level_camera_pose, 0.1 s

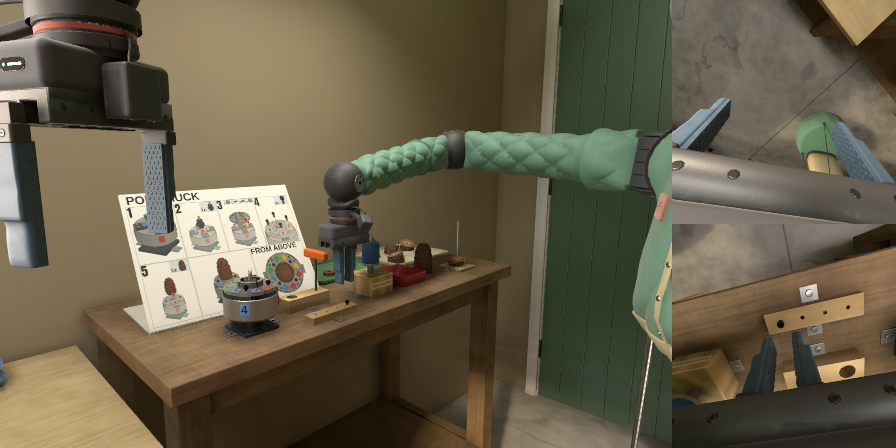R 16 271 968, 0 100 0, -74 0 -67, 19. L -168 54 326, 0 100 0, 30 0 95, 110. Base. Camera 350, 0 16 99, 100 1 0
R504568492500600500426500433019 L458514331500600500530500595110 B500500500

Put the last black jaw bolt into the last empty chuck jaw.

R505570492500600500427500432019
